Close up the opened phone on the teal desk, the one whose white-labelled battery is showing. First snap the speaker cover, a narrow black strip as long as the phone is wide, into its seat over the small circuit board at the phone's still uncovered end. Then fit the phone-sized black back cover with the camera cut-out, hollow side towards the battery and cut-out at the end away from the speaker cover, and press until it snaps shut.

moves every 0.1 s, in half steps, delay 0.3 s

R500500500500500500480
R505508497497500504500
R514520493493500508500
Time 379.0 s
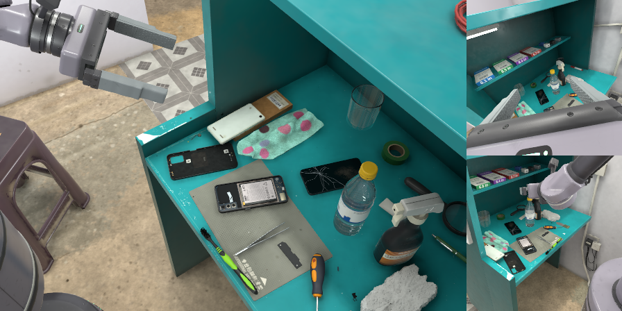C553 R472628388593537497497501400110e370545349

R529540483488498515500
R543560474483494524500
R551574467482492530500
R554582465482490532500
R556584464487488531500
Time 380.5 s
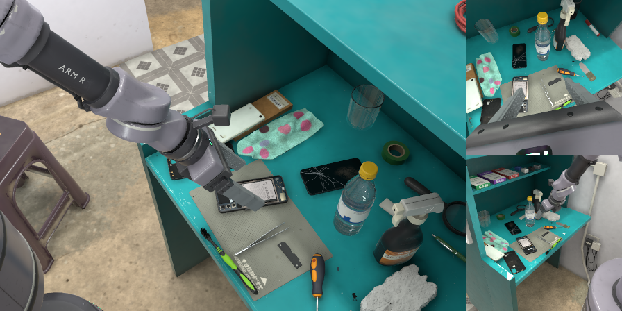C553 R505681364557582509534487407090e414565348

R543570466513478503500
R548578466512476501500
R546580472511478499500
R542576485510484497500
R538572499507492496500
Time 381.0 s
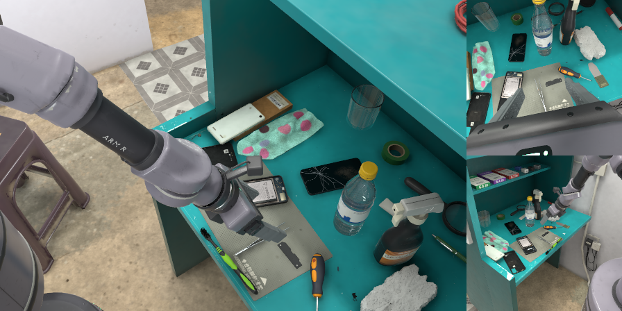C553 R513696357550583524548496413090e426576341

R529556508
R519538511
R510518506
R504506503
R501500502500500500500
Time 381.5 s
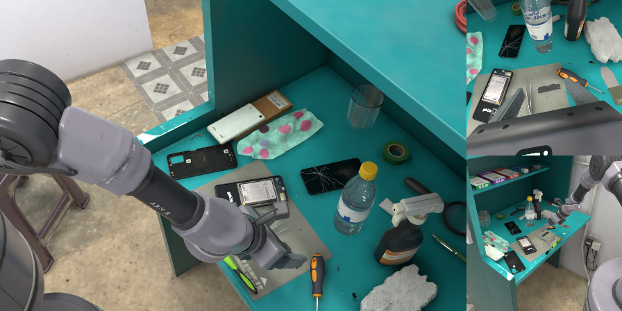C553 R523714356548581533557500418090e438597334

hold
hold
R502508499500500500497
R504516498
R504528495
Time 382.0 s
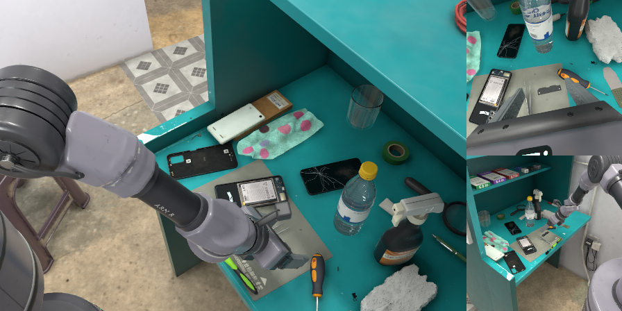C553 R524716356548581533557500418090e439600335

R506538495
R508540498500500500497
R509534500
R508524503499500498497
R506516504
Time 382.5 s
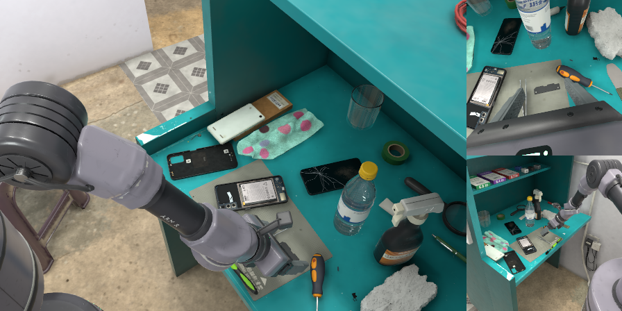C553 R525723355548581534557500418084e441605334

R506510504500500500497
R504508503
R503502501500500500497
hold
R500500500500500500497
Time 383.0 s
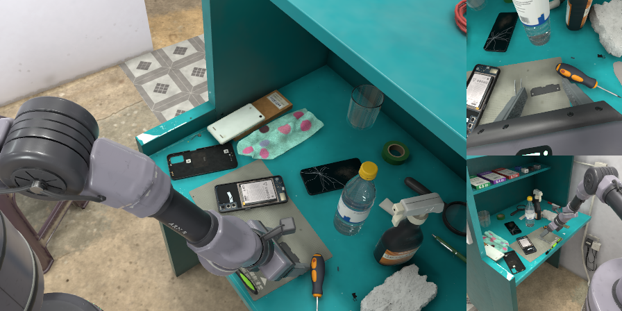C553 R527728356548581534557500418078e443612335

hold
R500500500502500499497
hold
R500500500500500500497
hold
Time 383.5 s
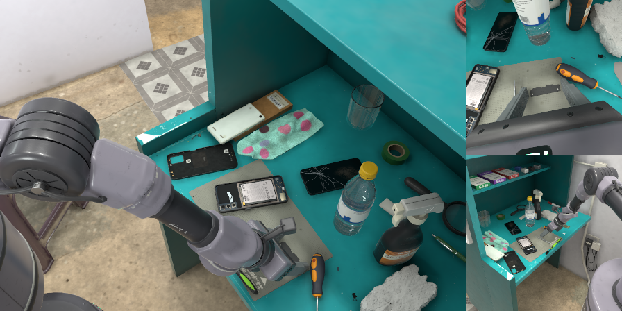C553 R527728356548581534557500418069e443612335

R500500500500500500497
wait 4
R500492500
R499482503498502501500
R496474518497506504500
R490470537496510506500
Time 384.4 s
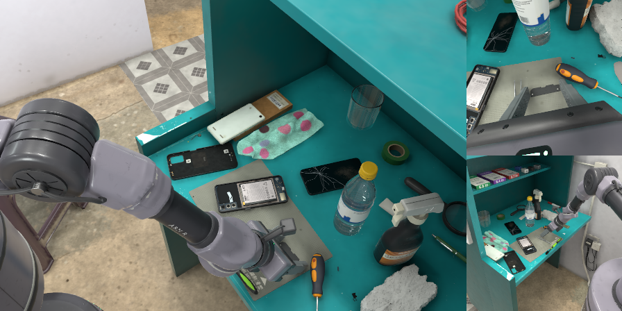C553 R527728356548581534557500418066e443612335

R484472560495518507500
R479482581493526508500
R478490592496530505500
R477496591497528499500
R483502567499520498500
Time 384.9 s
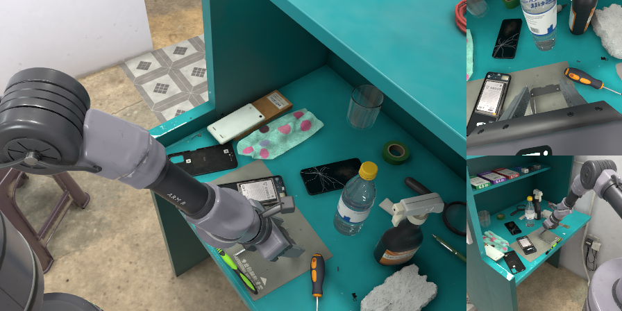C553 R525722364548583528550500413066e441604342

R490504541499512498500
R492506529501510497500
R494504528503508496500
R494504528502506495500
R494504528504508494500
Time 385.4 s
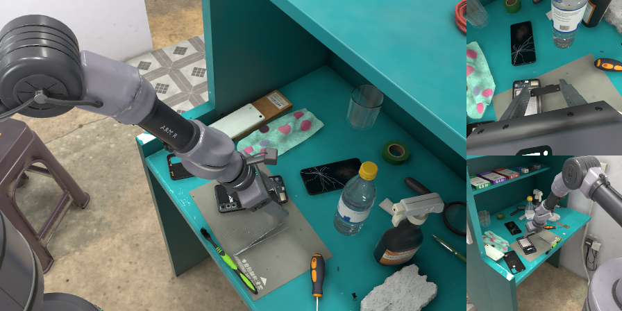C553 R520721384552584515530498405066e437601360

R491504531505508493500
R491506531505508493500
R496504522
R498502510501502497500
hold
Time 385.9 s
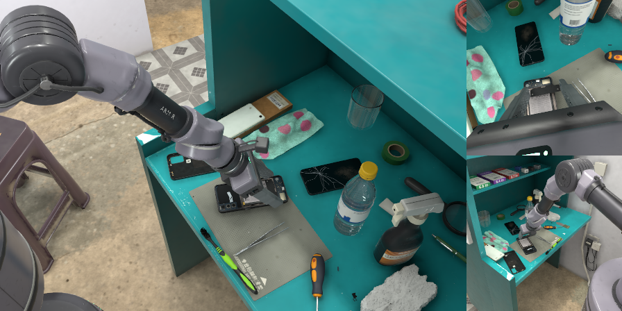C553 R518722392556582512522499402066e435603366

hold
R509502500
R516504501
R522506504
R526508507
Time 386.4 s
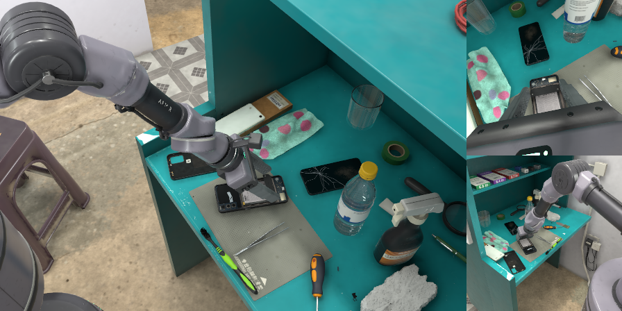C553 R517723395558581512520500402066e434603369

R521510505
R513510504
R506508504
R504504503500500500506
hold
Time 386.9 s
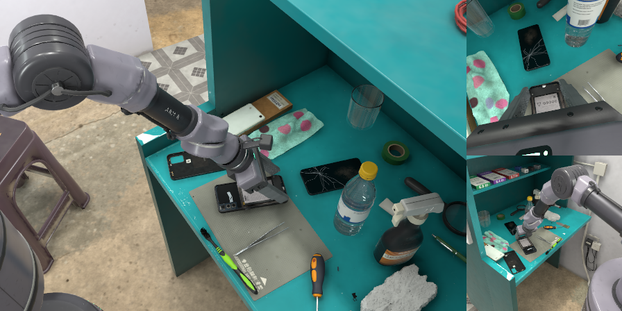C553 R523725396558581512519500402066e436609369

R500502500
hold
R500500500
R500494500
R500490500
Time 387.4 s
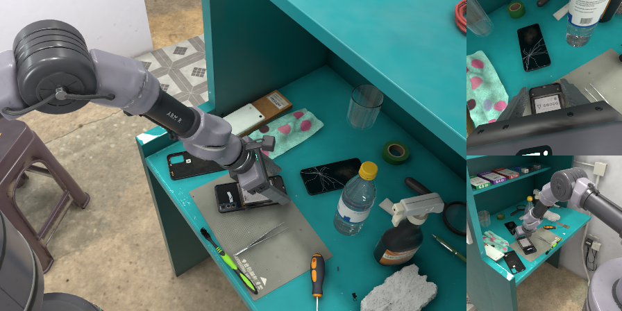C553 R524726396558581512520500402072e436610369

hold
hold
hold
R500500500500500500460
R500500500500500500460
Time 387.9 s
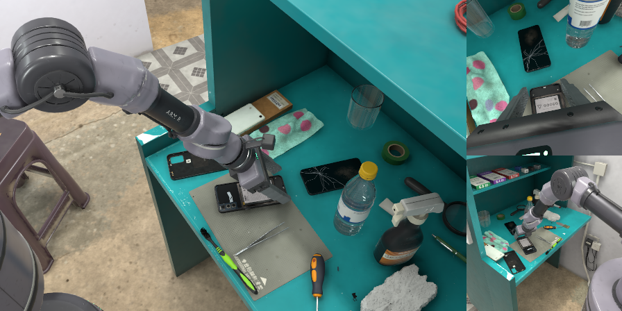C553 R524725396558581512520500402072e436609369

R500500500500500500460
R500500500500500500460
R500500500500500500480
hold
hold
hold
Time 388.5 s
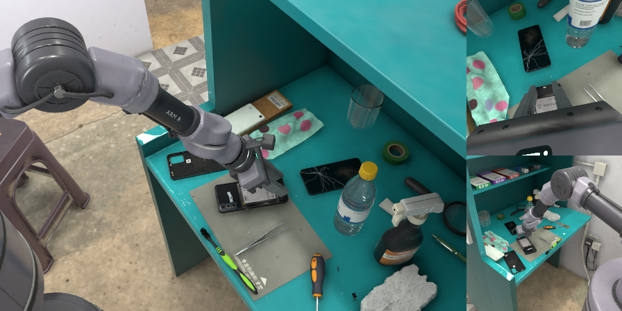C553 R524725396558581512520500402032e436609369

R504500500
R512502501500502500500
R512504501
R505506502
hold
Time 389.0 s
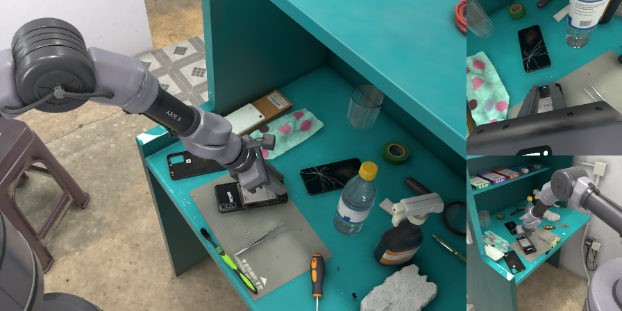C553 R524725396558581512520500402024e436610369

R501504502
R500506500
R500506500
R500506500
hold
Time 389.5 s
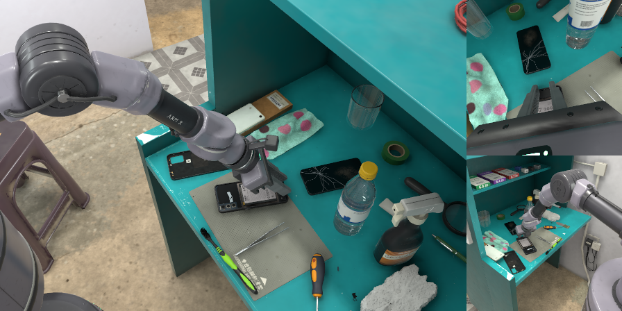C553 R525726396558581511519500402024e437612369

hold
R500510500
R497514499
R497516499499500503500
R497520499
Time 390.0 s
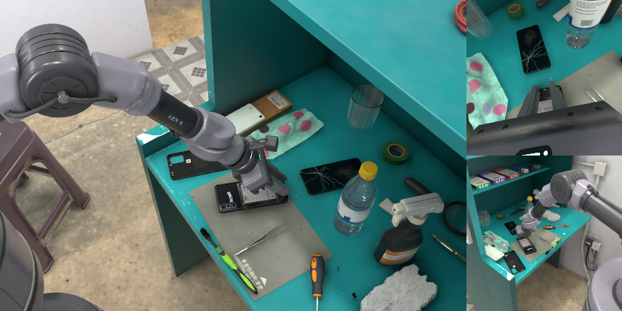C553 R525726396558581511519500402024e437612369

hold
hold
R497524499
R497526499
R496530497
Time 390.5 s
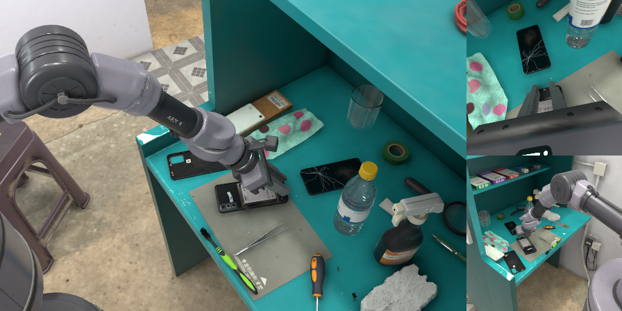C553 R525727396558580511519500402024e437613369

R496534497
hold
hold
R497522499
R497510499
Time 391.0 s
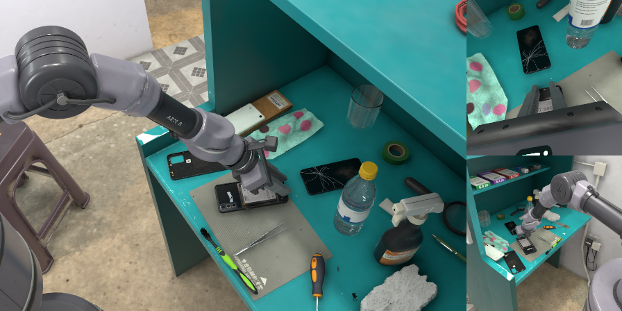C553 R525727396559580511519500402024e437613369

R500498500
R500490500
R499488498499500498500
R498494496
R497498495500502496500
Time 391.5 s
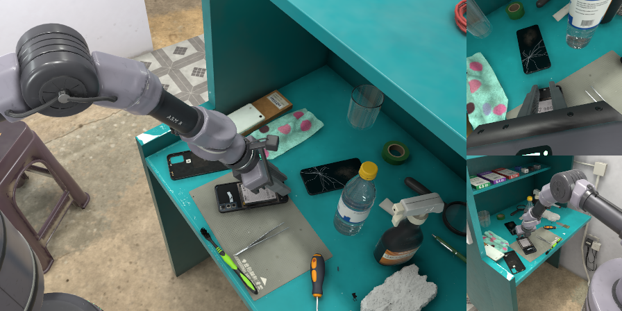C553 R525726396558581511519500402024e436612369

R496500493500502491500
R495496491499504485500
R495494491499506480500
R494494488496508471500
R491496482493510461500
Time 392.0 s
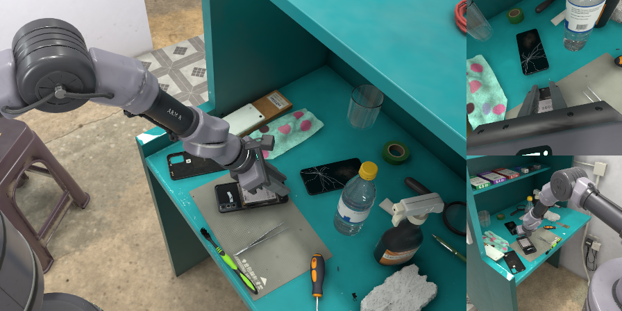C553 R525725395562578510517498402024e436610369

R490498485493510461500
R491502487493510470500
R494502492495506482500
R497502495
hold
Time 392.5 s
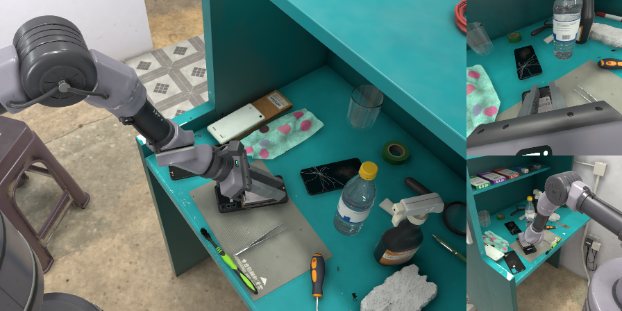C553 R523723391582557501508491401024e434612374

hold
R500504500
R500506500
R500508500
R500508500
R500506500
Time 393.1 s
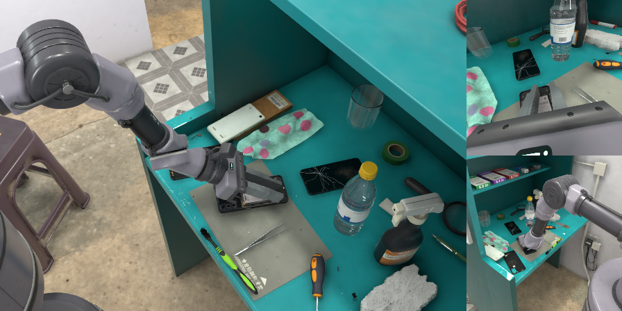C553 R522724390585553499506489401024e434616376

R502502499
R504500500
hold
R503500501
R505500502
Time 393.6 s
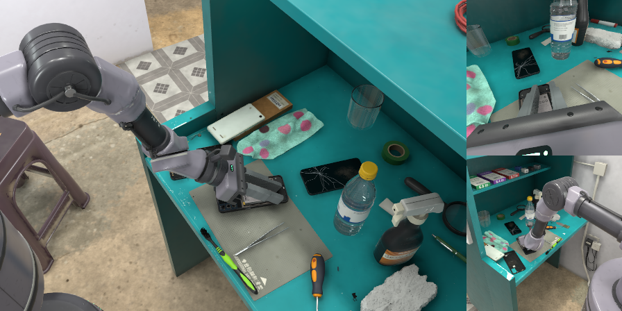C553 R522725390585552499506489401024e434617376

R504498500
R503496501
R500496500
R500494500
R500492500
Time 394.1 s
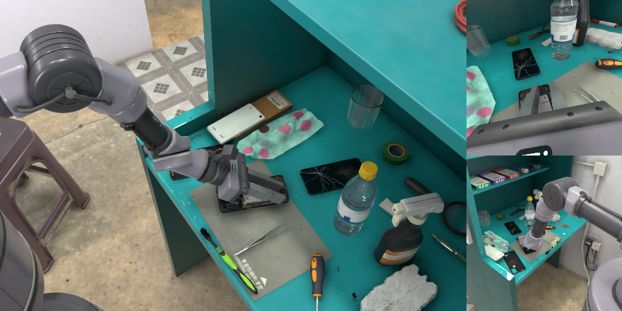C553 R523725390585553499506489401024e434617376

R500492500
hold
hold
R500500500
hold
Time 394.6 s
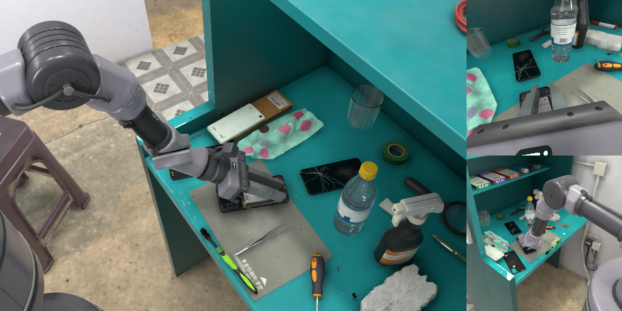C553 R523723391585552499506489401024e434616376

R501500502499500498526
R499500512501500497500
R497498524504502494500
R494500537506504490500
R496504545510504488500
R496506540508502489500
R497506529504502491500
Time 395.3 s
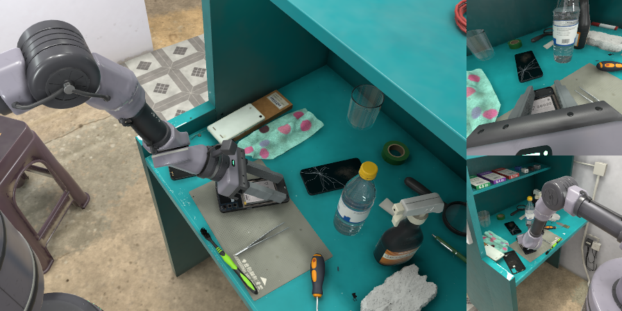C553 R523723393586550499505489401050e433617378

hold
R500500504502500499500
hold
hold
R500504500
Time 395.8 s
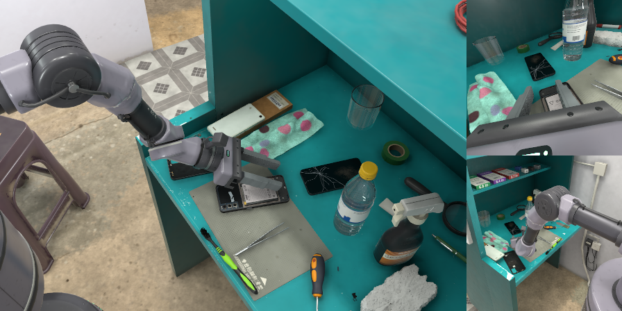C553 R522724402590543499501494400050e431623383

R500508500
R500510500
R500508500
R500504500
R500502500
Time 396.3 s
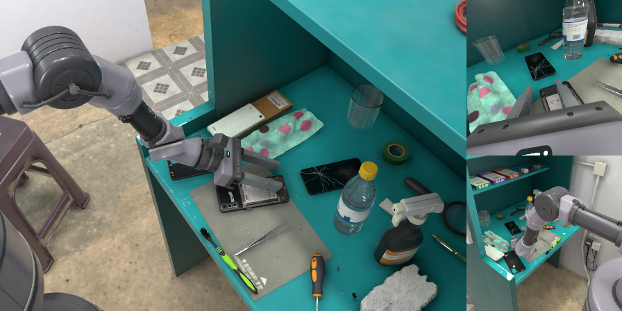C553 R522725402590543499501495400050e431624383

hold
R503500501
hold
R503500501
R503498501
hold
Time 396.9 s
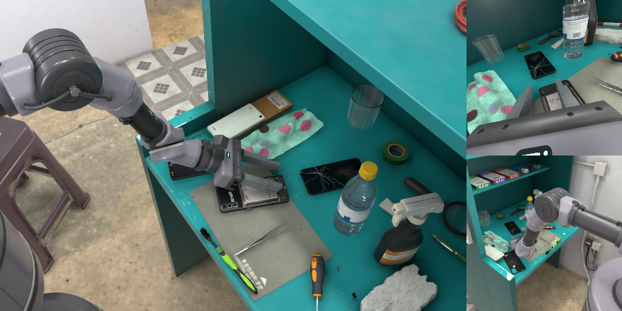C553 R523726402590543499501495400050e431625383

R503498501
R503496501
R503496501
R502498499
hold
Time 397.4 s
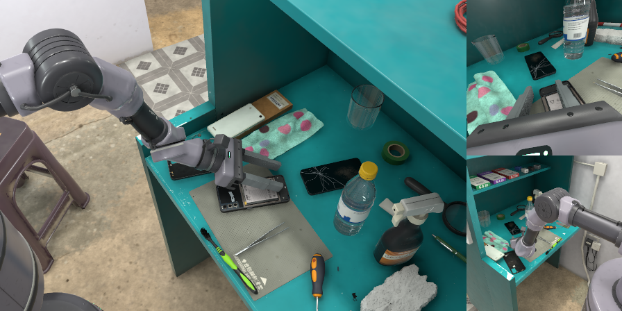C553 R523726402590543499501495400050e431625383

hold
R500494500
R502490499500498504474
R505490493501492515500
R509492486503488528500
R511498481502484539500
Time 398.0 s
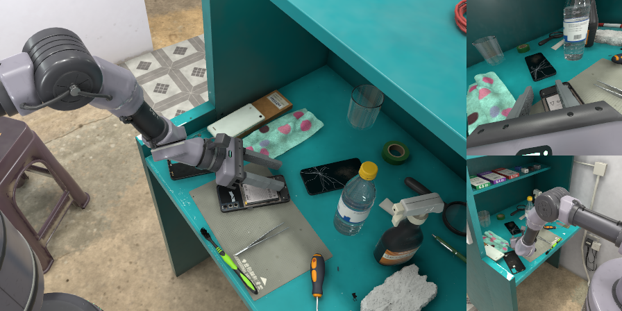C553 R523725402590543499501495400050e431624383

R509506478500482543500
R508510480499484537500
R504510487499488528500
hold
R501500497500498504500
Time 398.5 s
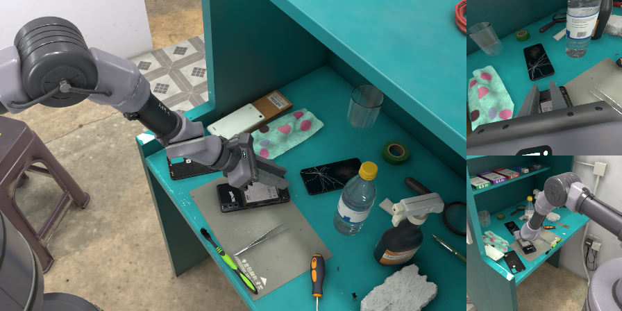C553 R526724399575565509514498401024e435612373

hold
hold
R500502500
R500504500
R500504500
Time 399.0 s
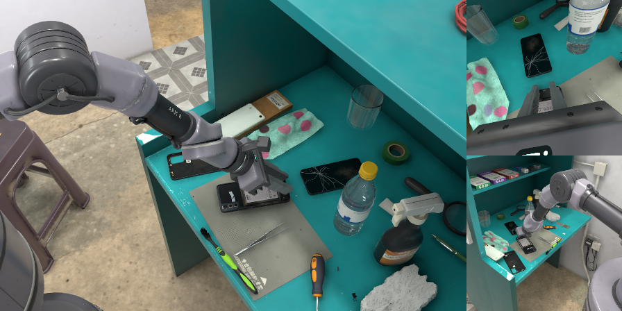C553 R526725397566574513520500402024e436611369

R501504502
hold
R500502500
hold
R500504500
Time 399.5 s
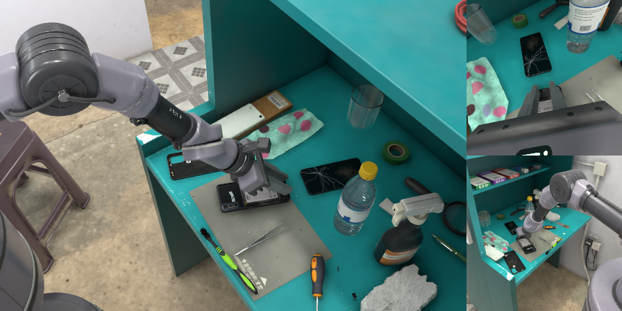C553 R526726397566574513520500402024e436612369

R500504500
R500506500
hold
R500508500
hold
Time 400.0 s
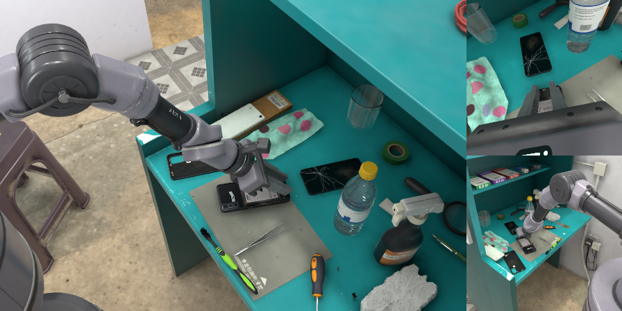C553 R526726397566574513519500402024e436612369

hold
R500504500
R500500500
R500494500
R500488500
R500482500501502502500
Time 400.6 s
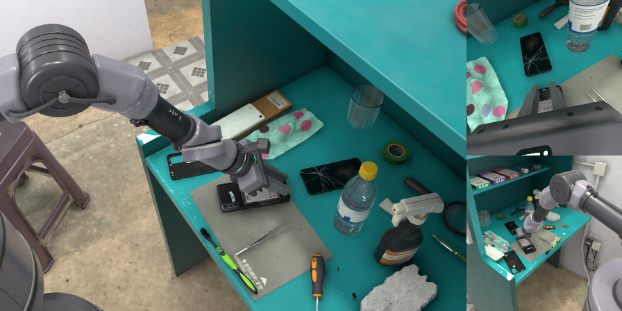C553 R526726397566574513519500402024e436612369

R496476502504506503540
R486468503513516507540
R475464504525532514540
R461470507536548522540
R452478511546558528532
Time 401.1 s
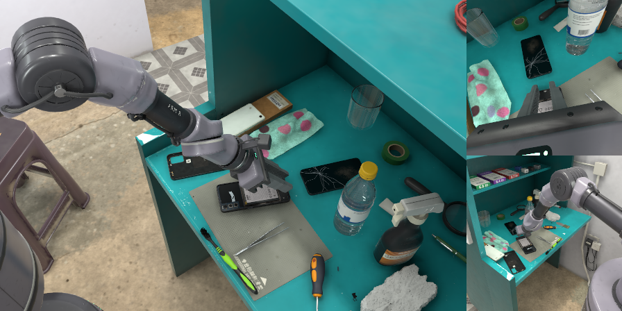C553 R526722397565575513518501402024e436609369

R446484514553564529500
R446486512553566529500
R447488511548562527500
R449490510545558526500
R451492510545558526500
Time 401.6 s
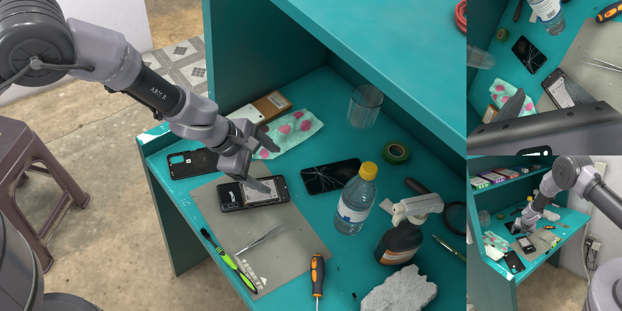C553 R516714400556582514469536412086e431597370

R449494510545562526500
R446494512544564525500
R446494512546566524500
R444496513545570522500
R444498513542572521500
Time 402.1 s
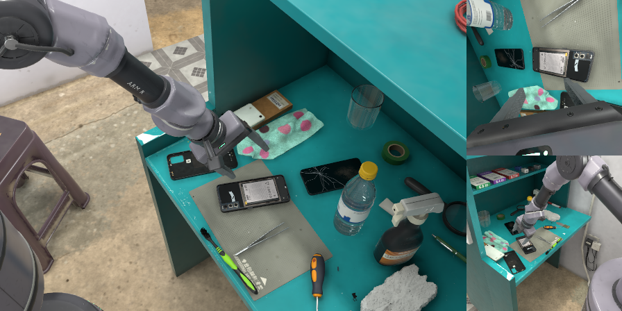C553 R503711403546586522421551466086e427589368

R442498514539572518500
R445500515534570518500
R447500516531568516500
R449500515528568515500
R450502512524566512500
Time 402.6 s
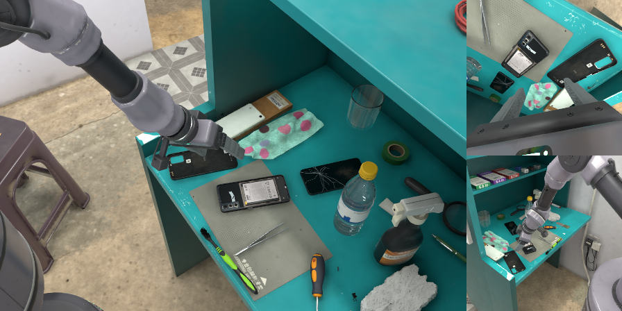C553 R489709407546585527415532542086e422582370

R450506512521562510500
R454516515517554507500
R464530517512538505500
R473540514506522504500
R484536513503510501500
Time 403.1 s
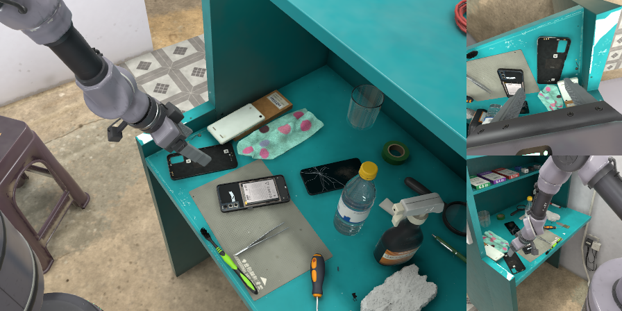C553 R474709411551584518457506590086e414579379

R491524509
hold
R500502500
hold
hold
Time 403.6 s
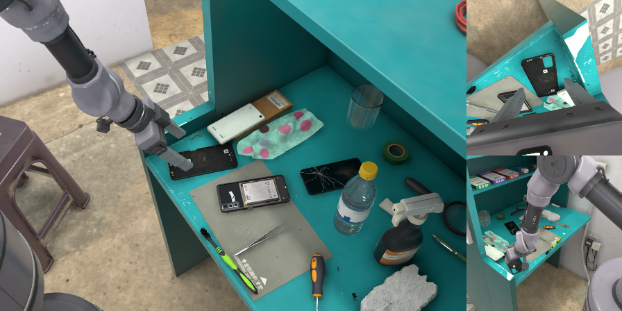C553 R468718415552585513476500597086e412585387

R500508500
R499518498
R496530497
R495538496
R496536497500498500500
R499530498
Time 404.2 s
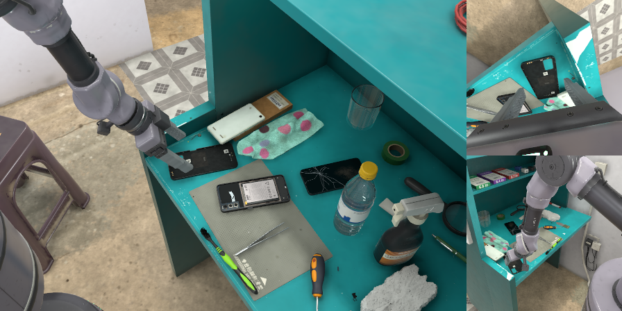C553 R468720415552585513476500597086e413587388

R499520498
R500512500
R500504500
hold
hold
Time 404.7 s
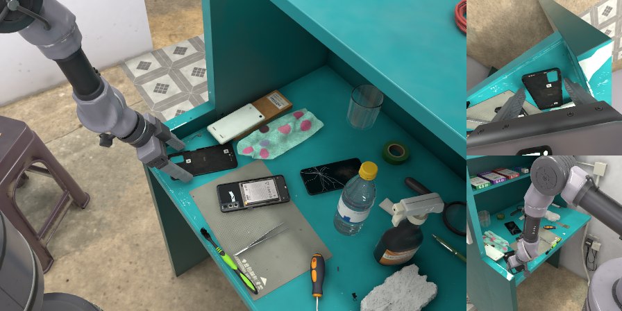C553 R467728414552585513475500597086e416594390

R500500500500500500497
hold
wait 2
R500500500501500502497
hold
R500500500500500500497
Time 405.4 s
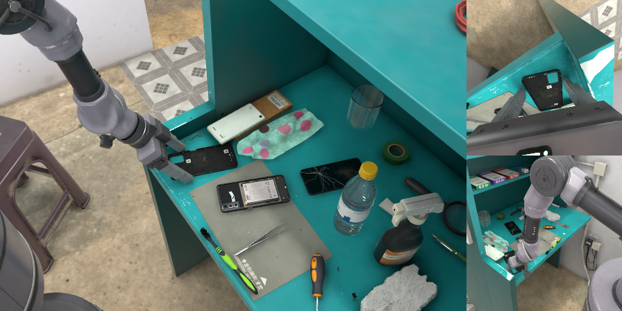C553 R467729414552585513475500597083e416594391

hold
R500500500500500500497
hold
hold
hold
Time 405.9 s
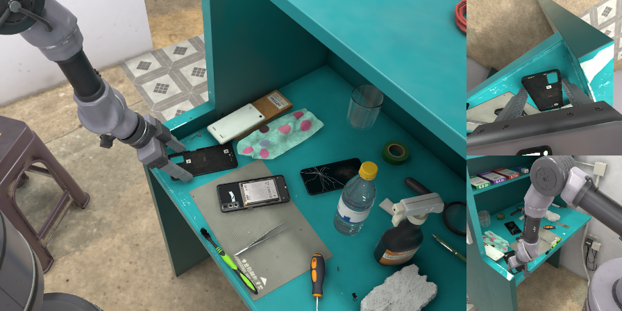C553 R467729414551585513475500597077e416594390

R498498496
R493496490
R482494478
R475490468
R475476464
R478458466496496497500
R488442477490484494500
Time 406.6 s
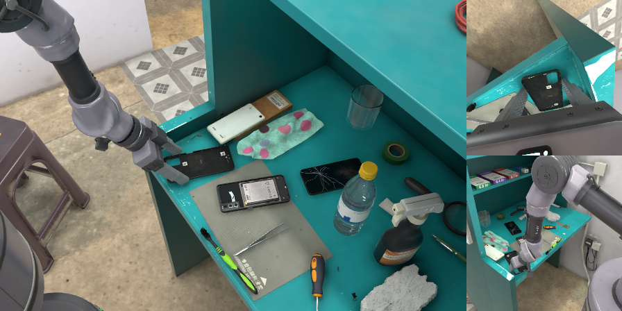C553 R464728410551585513475500597077e416593389

R500430487483470489500
R506432495473452478500
R508442498465438471500
R508450503458434467500
R508456503455434465500
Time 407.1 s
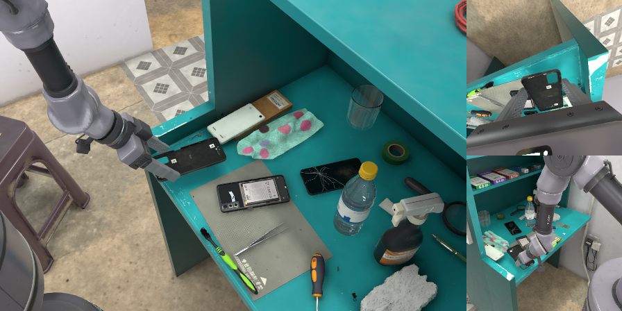C553 R461713404555582515459511591077e412580383

R508460503452434464500
R507464501452436464500
R507468501451438462500
R508472503449440459500
R506478504449444457500
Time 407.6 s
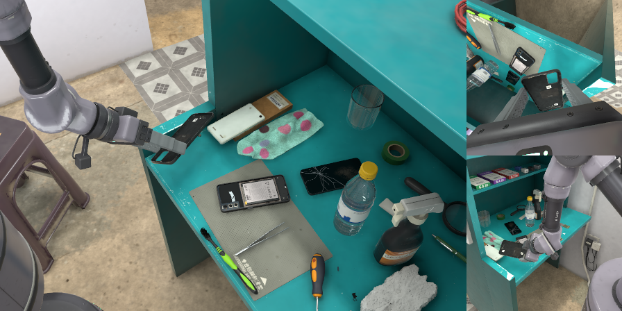C553 R462700404567571522427558537077e407574381

R508484503447446458500
R507488501446448456500
R507490501445450454500
R507496501444454452500
R508500503443456451500
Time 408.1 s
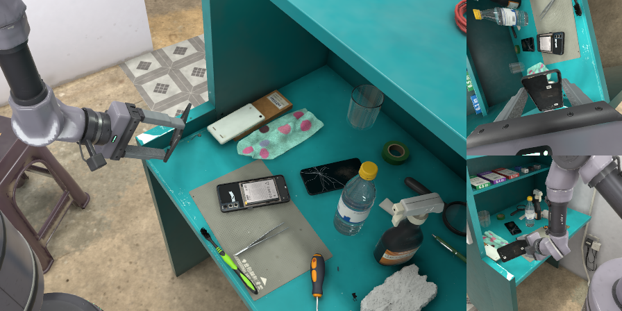C553 R464694405577556531455582464077e409575381

R508502503440458450500
R507504501442462449500
R507506501442466449500
R507510505444468448500
R512516514456476453500
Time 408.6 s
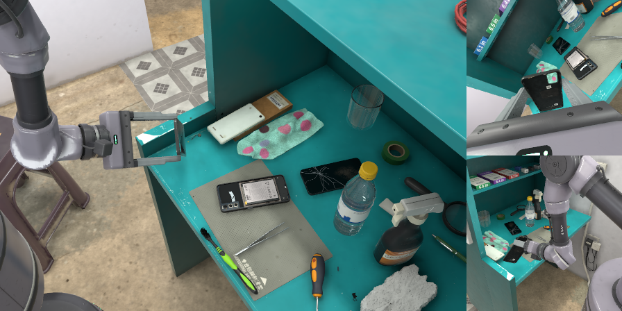C553 R466693405583539539515552416077e416586384

R515522520470484464500
R513522520485492479500
R511516517496498488500
R505508511
hold
